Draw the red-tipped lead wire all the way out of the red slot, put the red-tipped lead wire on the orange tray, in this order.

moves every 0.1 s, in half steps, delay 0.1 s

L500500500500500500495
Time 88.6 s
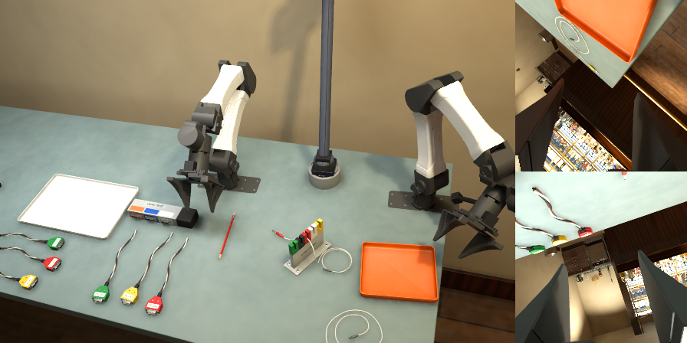C543 R427765502483557419595487470075 L584768456438560450578557473075

L486498502504498501500
L463494504512494504490
L428492509522486508500
L389490513534480512491
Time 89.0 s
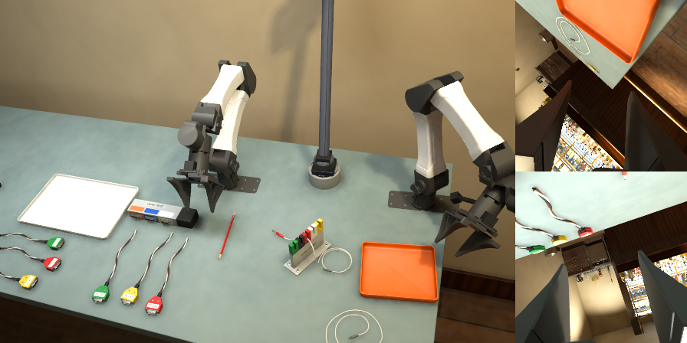C543 R427765502483557419595487470075 L581767456437561451577559474060

L362490522543472517500
L348488526552464519491
L345490527556456520500
L343494523559452519494
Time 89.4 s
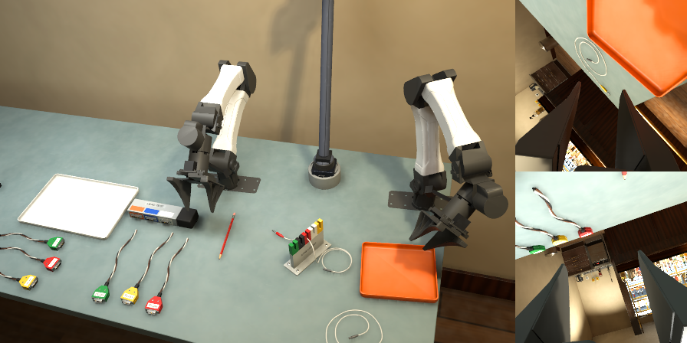C543 R427765502483557419595487470075 L558765462434565461573568490036

L343498520559448519500
L340504517559446519500
L339510514559444519500
L336512512559444519500
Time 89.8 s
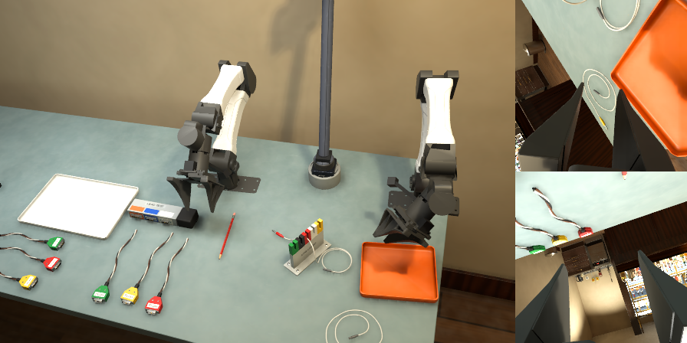C543 R427765502483557419595487470075 L536765468434569470568572515036

L336520512559444519500
L337528515559444519500
L352532512552450519500
L373530505539456516500
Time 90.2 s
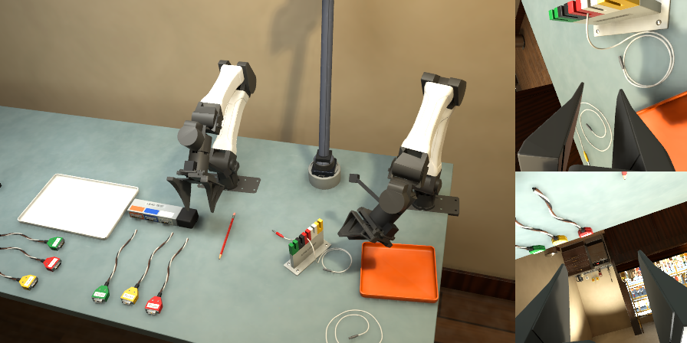C543 R427765502483557419595487470075 L517768473434571477561569539036

L407524494
L440516488
hold
hold
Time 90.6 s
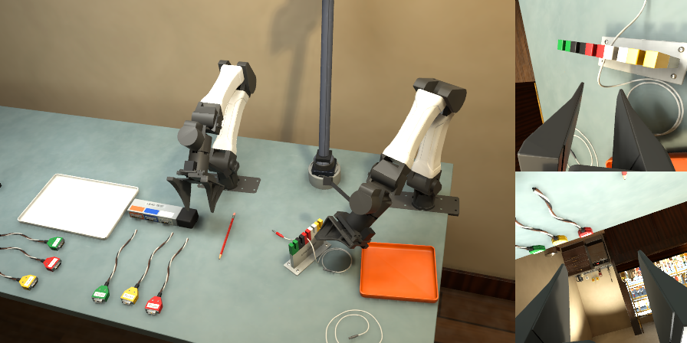C543 R427765502482557419595487470075 L506770474434571477553566553036

L491504485
L492512488503488503500
L489518491505484504500
L486526492507480503500
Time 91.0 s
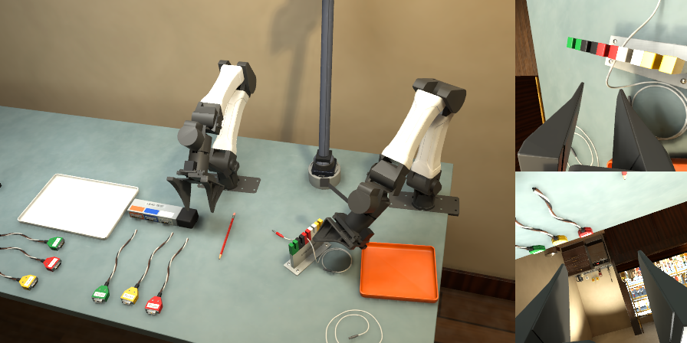C543 R427765502483557419595487470075 L505770472433570474549567555036

L483534492509478505500
L477542487507478503500
L471544482
L464544478503486503500
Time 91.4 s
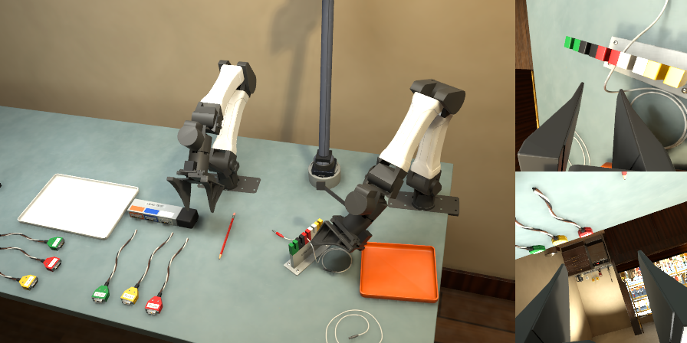C543 R427765502483557419595487470075 L503774472435570472545565561036

L464540478
L469530481
hold
hold
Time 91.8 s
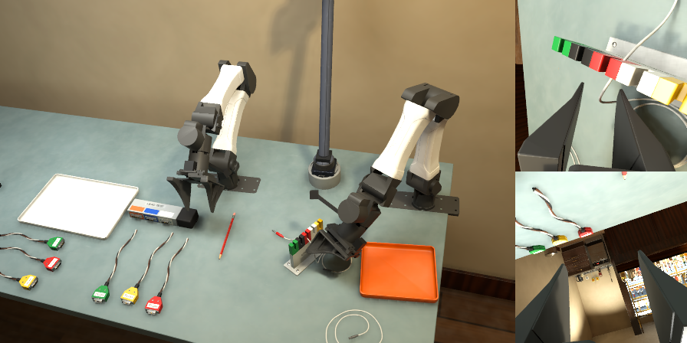C543 R427765502483557419595487470075 L500779470436571472543564563036

L488496490496496505500
L489496491496496505469
hold
hold
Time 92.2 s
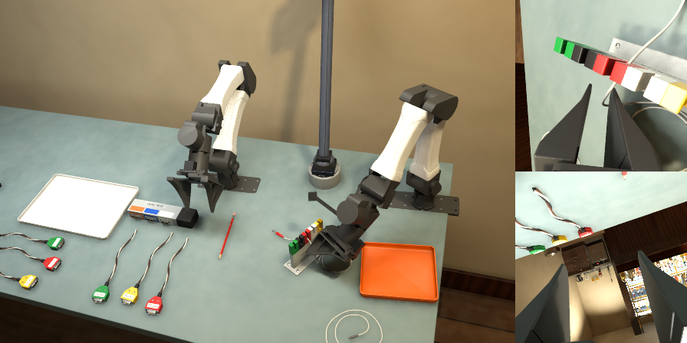C543 R427765502483557419595487470075 L499779470435570471542565563002

L494502495499498502500
L495498496
L496482499
L494458501496498499500
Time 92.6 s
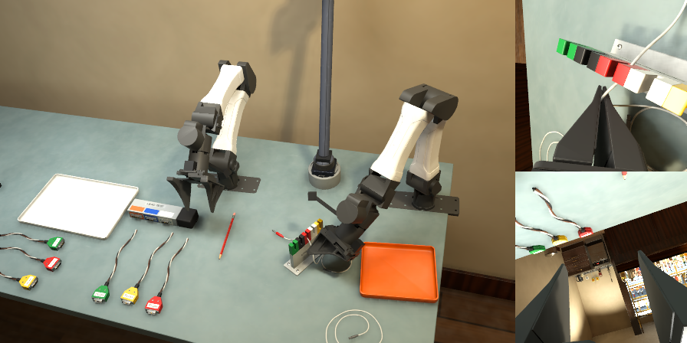C543 R427765502483557419595487470075 L499778469435570470542566563002

L496424502494498498500
L493390505493498497500
L489356514488498498500
L487348528488498498500
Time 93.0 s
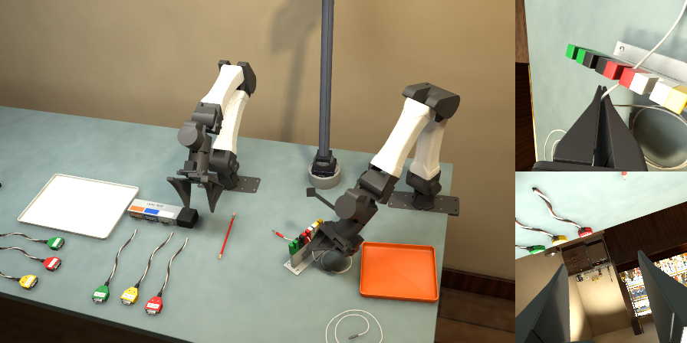C543 R427765502483557419595487470075 L498770470435569469542567561002

L488372544
L493410553499496492500
L500452544
L507480529
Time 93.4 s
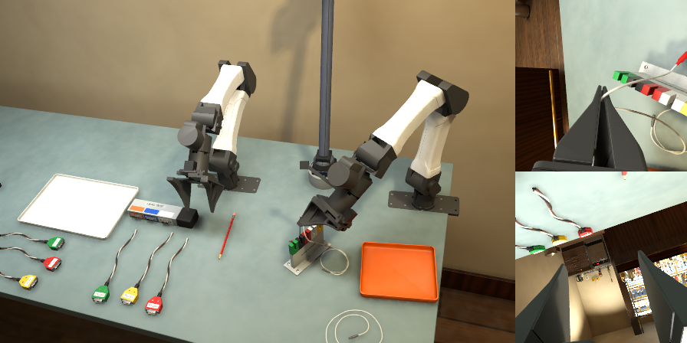C543 R427765502483557419595487470075 L494752475433566466542571557002

hold
hold
hold
hold
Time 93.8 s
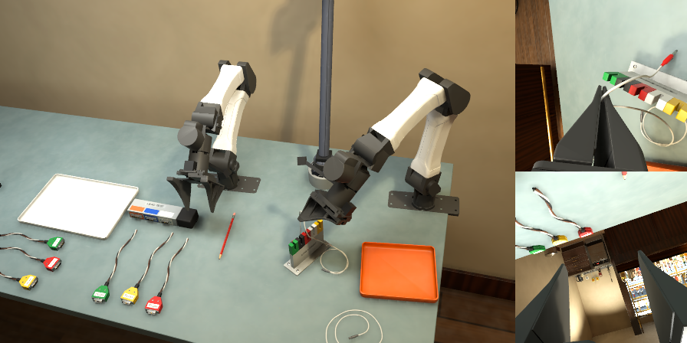C543 R427765502483557419595487470075 L495754477437571467544567560002

hold
hold
hold
hold
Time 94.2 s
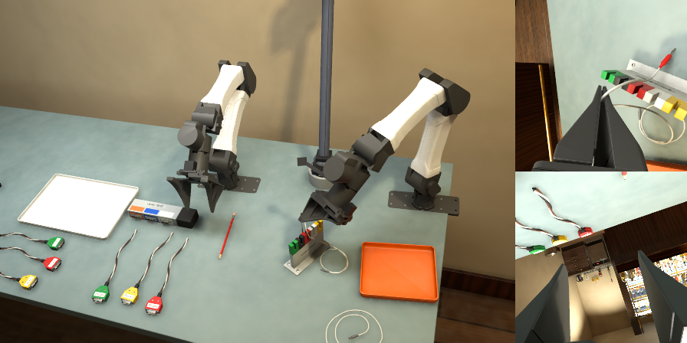C543 R427765502483557419595487470075 L495755477438571467544567560002

hold
hold
hold
hold
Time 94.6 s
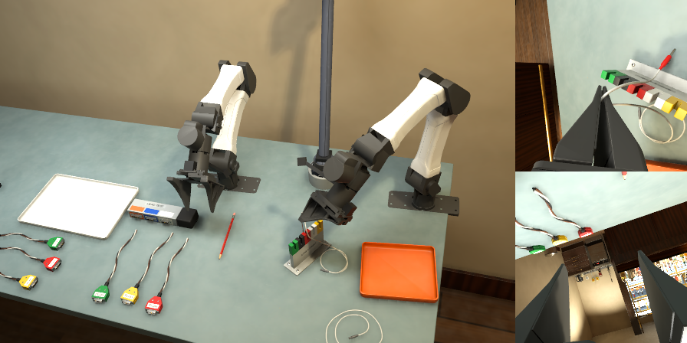C543 R427765502483557419595487470075 L495755477438571467544567560002

hold
hold
hold
hold
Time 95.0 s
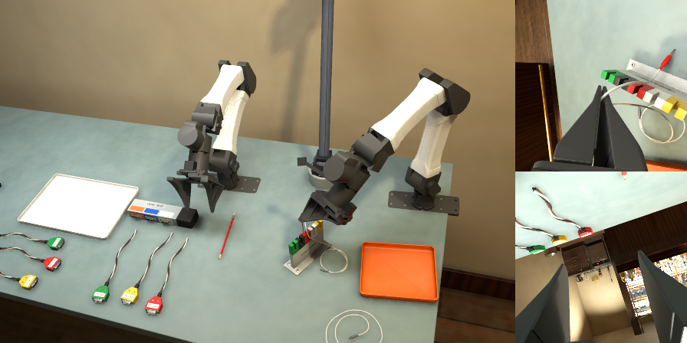C543 R427765502483557419595487470075 L495755477438571467544567560002

hold
hold
hold
hold
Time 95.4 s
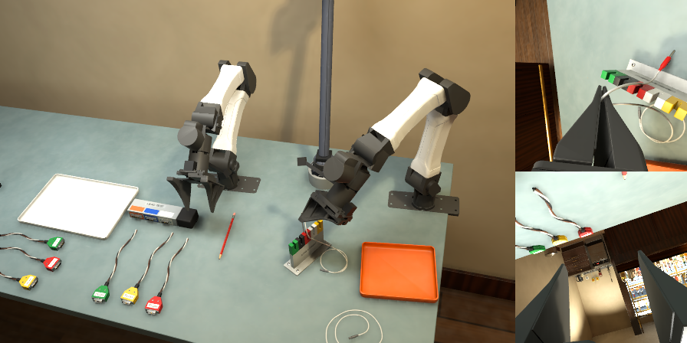C543 R427765502483557419595487470075 L495755477438571467544567560002

hold
hold
hold
hold
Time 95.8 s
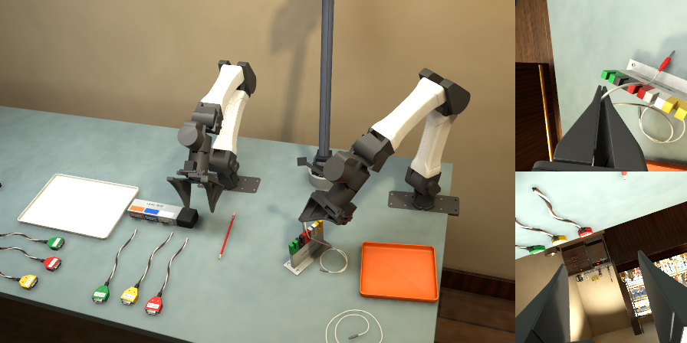C543 R427765502483557419595487470075 L495754477438571467544567560002

hold
hold
hold
hold
hold
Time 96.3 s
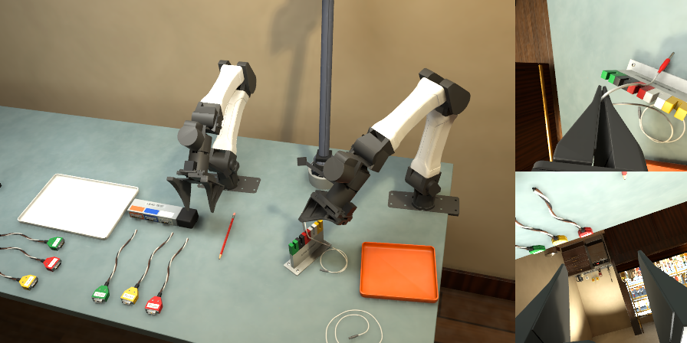C543 R427765502483557419595487470075 L495754477438571467544567560002

L498448499493498505500
L500418497489498507500
L498372499484498507500
L496332499478498511500
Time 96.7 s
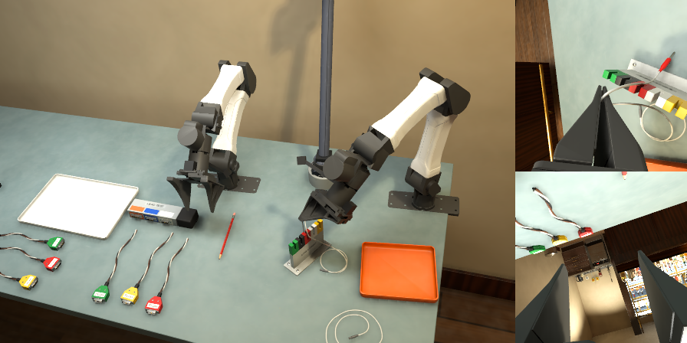C543 R427765502482557419595487470075 L495750477438570466544568559002

L499310502474500513500
L503306505472498513500
L511314506471498510500
L515324507470496509500
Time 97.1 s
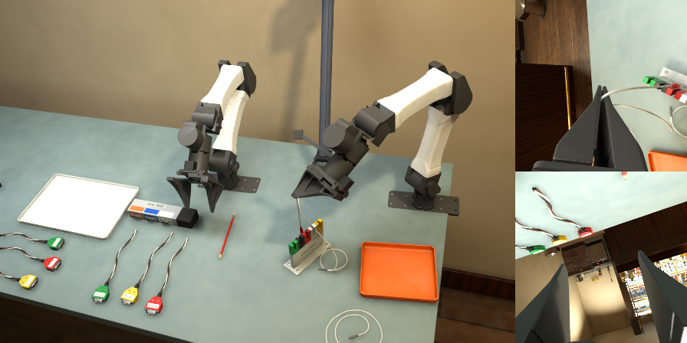C543 R427765502483557419595487470075 L492724476431559458536578551002

L519326505470494509500
L524326499470492512500
L536330488469488513500
L547338476469486513500
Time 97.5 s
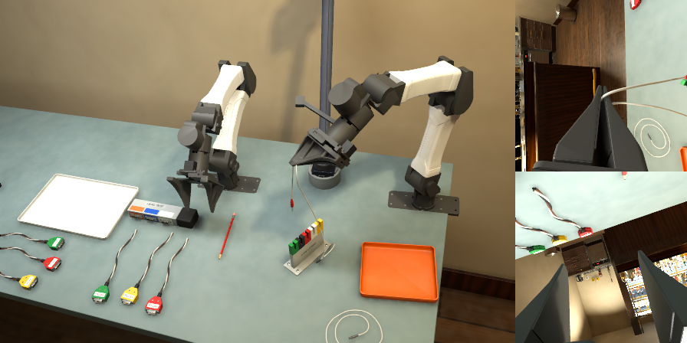C543 R427765502483557419595487470075 L494698477427545449527588539002

L561346469469482513500
L573346464470480515500
L588344455470476515500
L603340449471474517500
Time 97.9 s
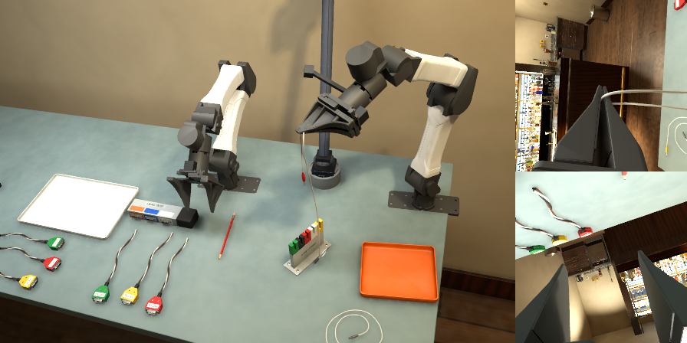C543 R427765502482557419595487470075 L502675473427529438514595528002

L614338445471472517500
L623344443473470517500
L632366445479472514500
L635398447484474510500
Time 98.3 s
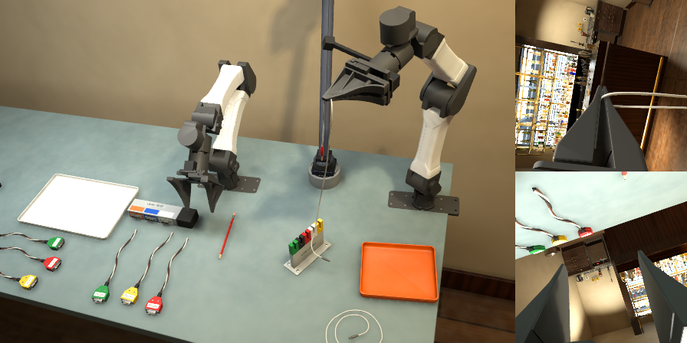C543 R427765502483557419595487470075 L519648465435508424497599513002

L632444457492476504500
L622490467501480496500
L602528479510484490500
L584554485517486488500
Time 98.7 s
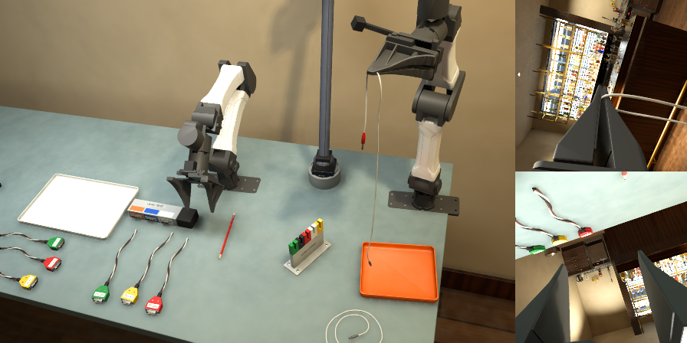C543 R427765502482557419595487470075 L538638458449499414491599504002

L569580494521488486500
L559604506525490484500
L547618518523492485500
L535622520518494484500
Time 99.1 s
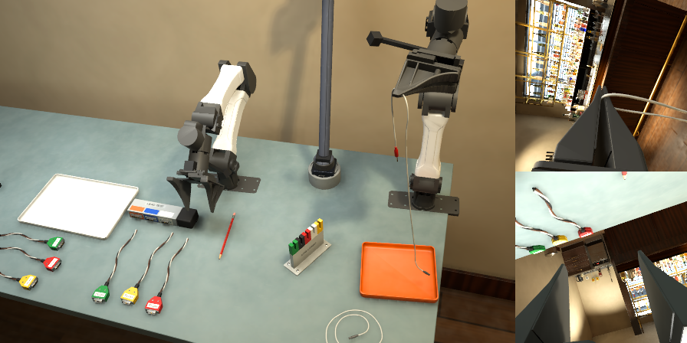C543 R427765502482557419595487470075 L549655456457518411497598521002

L520638514519496482500
L509654502522496479500
L503662493525496479500
L502666488526496477500
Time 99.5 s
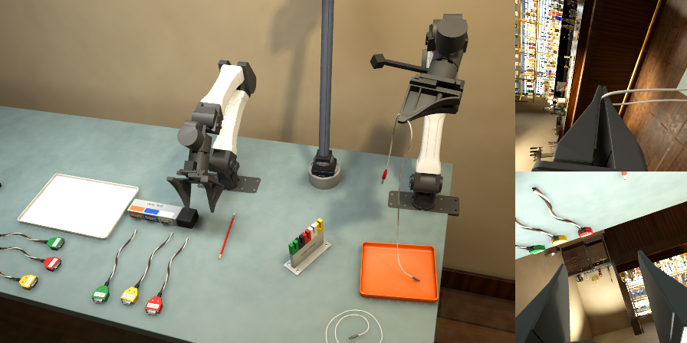C543 R427765502483557419595487470075 L550676458460534415505594535002

L499664492526496477500
L498658496525496479500
L498658496524498480500
L501660496524498480500
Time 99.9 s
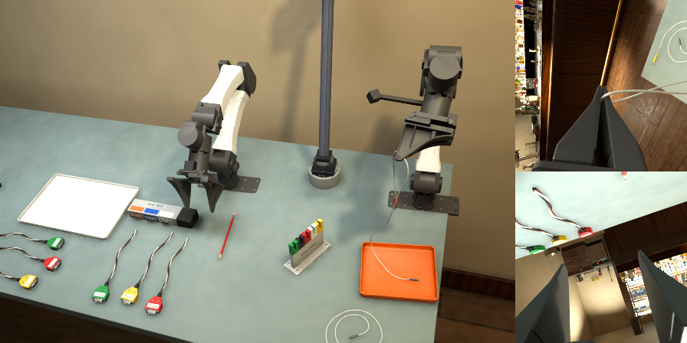C543 R427765502482557419595487470075 L550697458464549421512587548002

L505664494525500482500
L505666494525500482500
L503664493524502483500
L502664491523504485500
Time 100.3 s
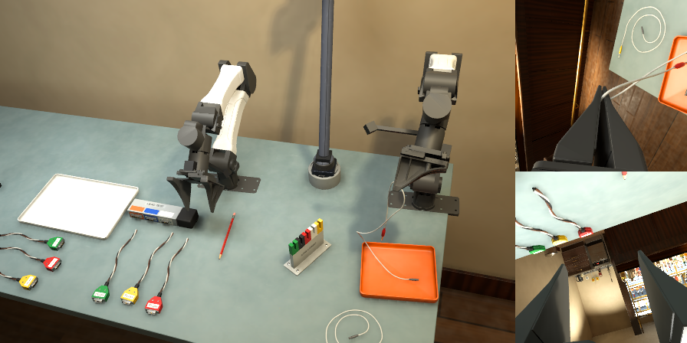C543 R427765502482557419595487470075 L550721458469564430519577561002

L499664492520504485500
L496664492518504487500
L499666489517504485500
L501666483516504487500
